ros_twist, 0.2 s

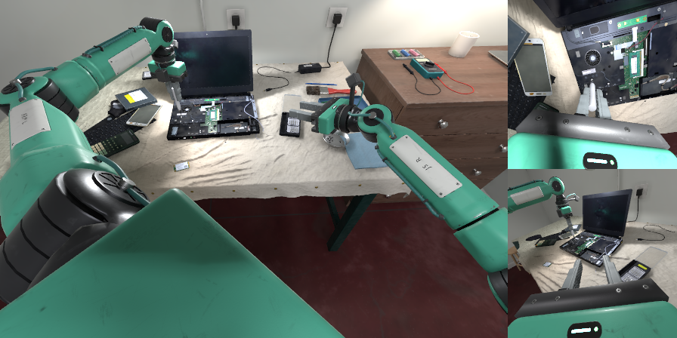R 609 333 189, -1 97 -26, 100 0 0, 40. L 474 757 113, 0 -2 -100, 42 -91 2, 12. Camera 112 56 578, 48 44 -76, 67 -74 0

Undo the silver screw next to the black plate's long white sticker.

right_twist: {linear: {x: 0.000, y: 0.000, z: 0.000}, angular: {x: 0.00, y: 0.00, z: 0.00}}
right_gripper: {position: 0.040}
left_twist: {linear: {x: 0.003, y: 0.009, z: 0.002}, angular: {x: 0.00, y: 0.00, z: 0.00}}
left_gripper: {position: 0.000}
